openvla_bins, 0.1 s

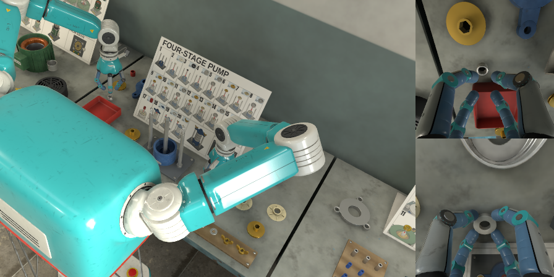R 34 118 1247, -13 67 73, -20 -74 64, 30, tips 0 -21 123, 21 0 123, 0 22 123, -22 0 123. L -353 -186 1392, -15 73 66, 97 -3 25, 29, tips 0 21 123, 21 0 123, 0 -21 123, -21 0 123. Base. Camera 1004, 13 -67 -74

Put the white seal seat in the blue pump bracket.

128 128 128 128 128 128 28 128 128 128 128 128 128 128 127 128 129 128 128 128 128 128 128 128 128 59 128 128 128 128 128 128 128 128 128 128 128 128 128 128 128
